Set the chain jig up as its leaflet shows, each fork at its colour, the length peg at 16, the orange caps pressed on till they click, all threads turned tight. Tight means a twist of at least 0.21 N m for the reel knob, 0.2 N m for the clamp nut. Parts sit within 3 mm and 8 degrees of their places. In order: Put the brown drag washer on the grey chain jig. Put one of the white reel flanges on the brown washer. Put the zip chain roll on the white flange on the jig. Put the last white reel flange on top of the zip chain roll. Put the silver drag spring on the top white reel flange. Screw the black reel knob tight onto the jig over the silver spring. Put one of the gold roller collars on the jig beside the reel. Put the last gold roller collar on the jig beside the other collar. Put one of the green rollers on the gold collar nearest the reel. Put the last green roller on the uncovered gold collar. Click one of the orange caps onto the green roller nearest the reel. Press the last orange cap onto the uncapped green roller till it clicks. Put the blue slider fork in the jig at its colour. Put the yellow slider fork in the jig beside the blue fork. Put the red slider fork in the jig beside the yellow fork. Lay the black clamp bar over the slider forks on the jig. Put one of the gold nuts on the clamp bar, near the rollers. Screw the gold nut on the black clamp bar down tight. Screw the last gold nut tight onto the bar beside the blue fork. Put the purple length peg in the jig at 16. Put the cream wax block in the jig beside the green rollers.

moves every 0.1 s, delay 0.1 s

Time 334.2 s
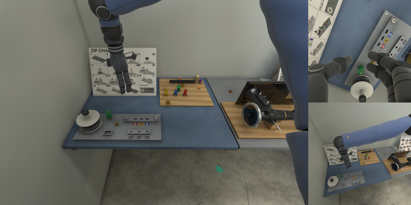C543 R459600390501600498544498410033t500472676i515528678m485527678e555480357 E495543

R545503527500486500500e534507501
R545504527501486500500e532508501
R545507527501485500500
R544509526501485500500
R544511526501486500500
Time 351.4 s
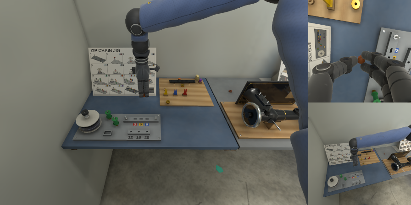C543 R477618397500600497508496400005t500485676i515513678m485513678e574496364 E495543

R448502473e459507507
R448502474e458506505
R448502474499500501500e457507504
R448503474
R451504475
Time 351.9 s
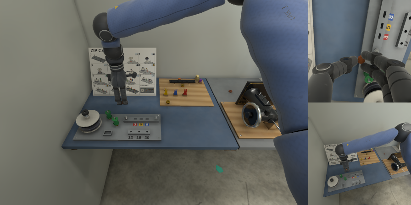C543 R451619383501600495508495400005t500485676i515513678m485513678e552498367 E495543

R461505479
R472504485500500500500
R485502492
hold
R499499499
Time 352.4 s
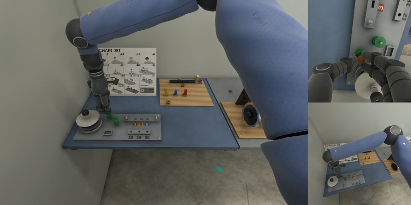C543 R433621375501600495508494400005t500485676i515513678m485513678e536501367 E495543

hold
hold
R499500498
R500500498502500500500
R500500498
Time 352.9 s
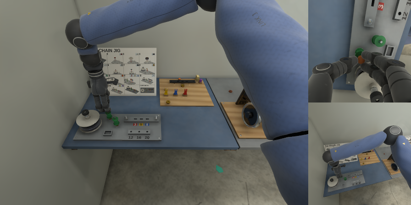C543 R433622374500600495508495400005t500485676i515513678m485513678e536502367 E495543

R499501499
R499503499
R499504499
R499504499
R499504499501500500500
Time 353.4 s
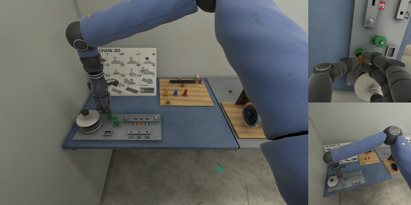C543 R433623374500600496508496400005t500485676i515513678m485513678e536502367 E495543

R500504499
R500503499
R499502499
R499500499
hold
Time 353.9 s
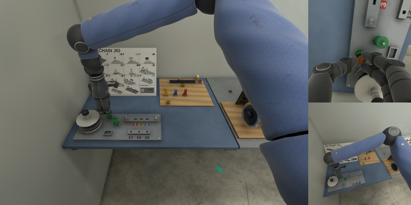C543 R433625375500600497508497400005t500485676i515513678m485513678e536503368 E495543

R499499499
hold
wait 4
R499500499t500506498i500495498m500495498
R499501499t500512495i500490496m500491496
R499502499t500518492i500485494m500486494
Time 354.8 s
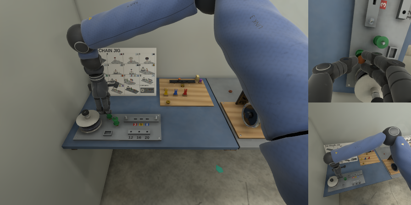C543 R433625375500600497508497400005t500485676i515513678m485513678e536503368 E495543

R499503499
R499504499
R500505498t500517492
Rm500487495
hold
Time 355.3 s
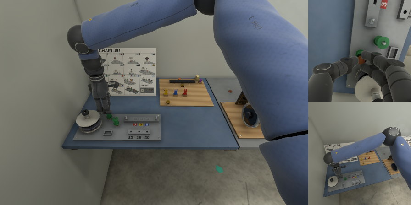C543 R433626375500600497508497400002t500487676i515511677m485511677e535504368 E495543

hold
R499501499t500515493i500489495m500489495
R499499499t500506497i500497498m500497498
R499498499t500495500i500506500m500506500
R500496498t500491501i500508501m500509501
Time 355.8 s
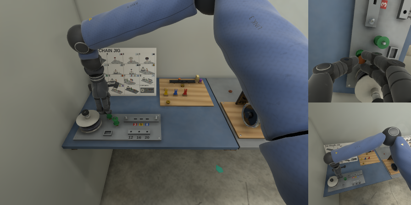C543 R433625375500600497508497400004t500486676i515513677m485513677e536504368 E495543

R500486499500501500500t500491501i500508501m500509501
R504475501500502500500t500495501
R517469507500507500500i500502500m500502500e519482495
R531470512500513500500m500499500e529470490
R541477518501517500500t500501500i500499500m500499500e536474491
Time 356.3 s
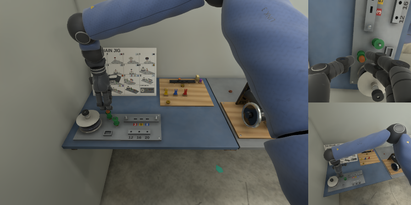C543 R438616377500600497501497400022t500477677i515521678m485522678e540499366 E495543

R544485520501518499500e540489496
R544493521500519499500e541503501
R543497523500519500500e540505501
R543499524500519500500
R542500523500519499500
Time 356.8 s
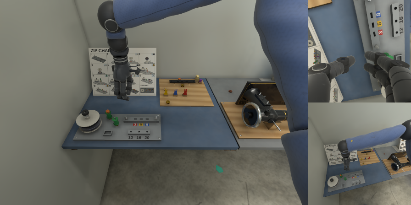C543 R461611388499600498468498405020t500478677i515520678m485521678e561493364 E495543

R541501524501519499500
R539502525501519499500
R539503527501519499500e529509498
R538505527501519500500e526507497
R538505528501519500500e520495493
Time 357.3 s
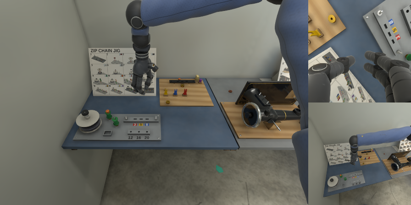C543 R482612402499600499437498422020t500478677i515520678m485521678e579497363 E495543

R537505529501519500500e517495493
R536505530501519499500e517504497
R536507530501519499500e518512500
R535507532501519500500e517514501
R534508532501519500500
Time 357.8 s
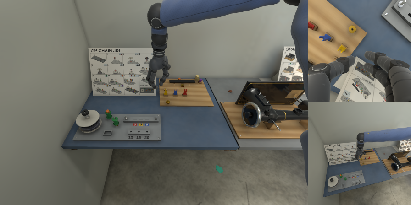C543 R502616418499600500415499448020t500478677i515520678m485521678e589497360 E495543

R534508533502519500500
R532508534502519500500
R531509535502519500500
R530509536501519499500e502515505
R530510536501519499500e498515506
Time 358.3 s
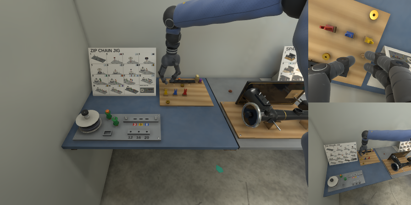C543 R519621436498600502402498480020t500478677i515520678m485521678e596505361 E495543

R529510537502519500500e497517507
R529512538502519500500e496521508
R528512539502519500500e491521510
R526513539502518500500
R524514538502517500500
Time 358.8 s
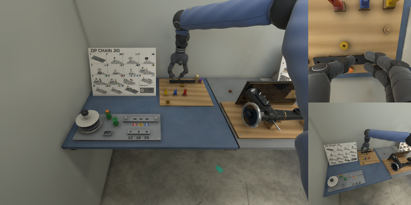C543 R534628457498600503401498515020t500478677i515520678m485521678e594513364 E495543

R519513531502514500500
R512511521502510499500
R505505510502505499500
hold
R499498499
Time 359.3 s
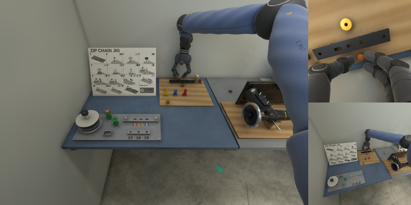C544 R542634469499600505406498533020t500478677i515520678m485521678e589522368 E495543

hold
R499499499500500500500
R499498499
R499501499
R500508499
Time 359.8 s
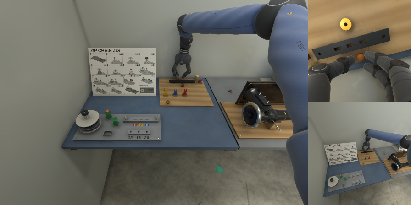C543 R542634469499600505406497533020t500478677i515520678m485521678e589522368 E495543

R500512499
R499510499
R499505499
hold
Rt500499500
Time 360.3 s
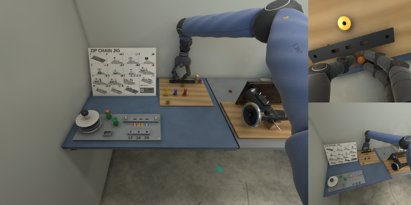C543 R542638469499600505406498533020t500479676i515520678m485521678e589525369 E495543

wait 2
Rt500504500i500495500m500495500
hold
Rt500504500i500495500m500495500
Rt500504500i500495500m500495500
Rt500504500i500495500m500495500
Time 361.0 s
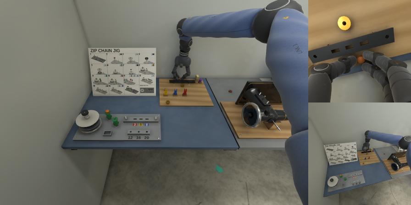C543 R542638470499600505406497533011t500482676i515516678m485516678e589525369 E495543

Rt500504500i500495500m500495500
Rt500499500i500499500m500495500
Rt500501499i500498499m500499499
Rt500505498i500496498m500498498
Rt500506498
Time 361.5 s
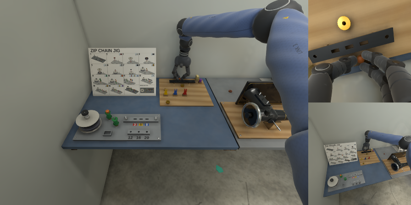C543 R542638470499600505406497533007t500484676i515514678m485512678e589525369 E495543

R499496499
R499490499i500496499m500497500
R497479496500499500500
R494469489500497500500t500502499i500497499m500498499e500482496
R490465477500493500500
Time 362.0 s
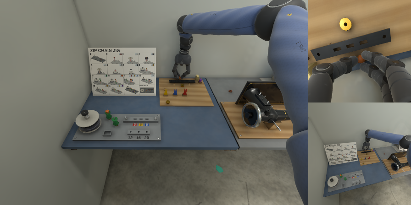C544 R542633468499600505405497532005t500485676i515513678m485511678e590523368 E495543

R484468465499488500500t500503499
R479475456499484500500
R475481453499482500500t500504499i500496499
R473486452498482500500t500505499e512484490
R471489452498482501500e508486492
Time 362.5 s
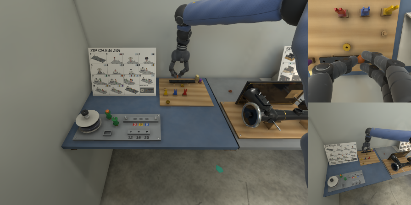C543 R532620449498600505400498508005t500485676i515513678m485511677e599510362 E495543

R469491452498481501500m500497499e505489494
R468493452498481501500i500495498e503492496
R467494453498481500500
R466496454498480500500
R464497454498480501500
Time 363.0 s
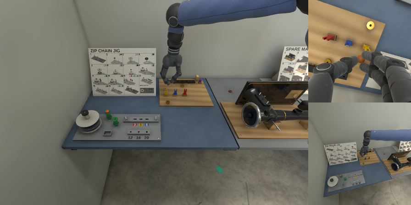C543 R516617425497600503403498474004t500486677i515513678m485510677e602502358 E495543

R463498455498481501500e491495501
R462498456499481501500e487494502
R460499458499480501500e483495504
R459499459498480501500e481497506
R458500460498481501500t500505498i500494498m500499500e477498507
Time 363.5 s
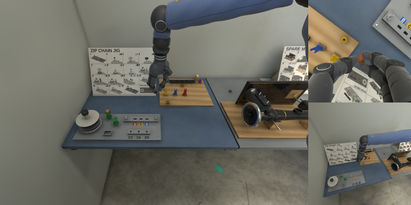C543 R498616403495600500418496442004t500486677i515513678m485510677e597498358 E495543

R458501461499481501500t500504498i500495498m500500501e475498507
R457501462499481501500e472498508
R456501464499481501500e469499508
R455502465499481501500t500503499e467500508
R455503466499481501500e464501508
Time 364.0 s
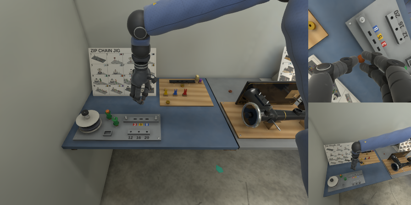C543 R475617383495600497443495418004t500486676i515513678m485510678e582495362 E495543

R454503467499481502500e462501507
R453504469499482502500e460502506
R453505470499483501500e458503506
R458505475499485501500e462504505
R467505481500488501500
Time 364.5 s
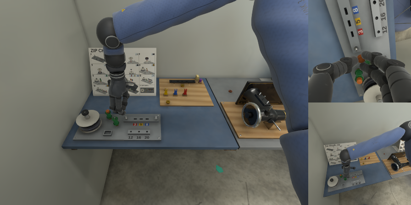C543 R452620367495600494473493404004t500486676i515513678m485510678e560495365 E495543

R480504488500492501500
R492501494
hold
R500499499
hold
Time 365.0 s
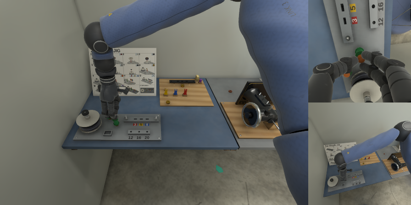C543 R445622363495600493482492402004t500486676i515513678m485510678e551495366 E495543

hold
hold
R499499499499500501500
R499500500498500502500
R499501500498500502500
